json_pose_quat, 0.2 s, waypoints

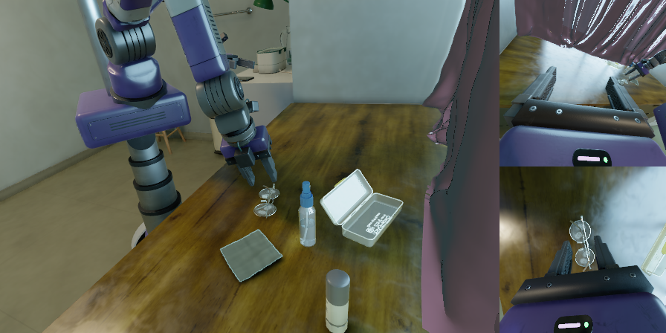R 203 -514 839, 34 12 -93, 77 -61 20, 43. L 437 32 1004, 36 -92 -16, -90 -39 18, 94. Camera -50 -1037 1164, 35 82 -45, 89 -45 -11
{"right": {"position": [0.203, -0.514, 0.839], "rotation": [0.024, 0.878, 0.442, 0.184], "gripper": 0.043}, "left": {"position": [0.437, 0.032, 1.004], "rotation": [0.414, 0.666, -0.369, 0.499], "gripper": 0.094}}

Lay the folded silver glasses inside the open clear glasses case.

{"right": {"position": [0.203, -0.519, 0.821], "rotation": [0.024, 0.879, 0.438, 0.188], "gripper": 0.039}}
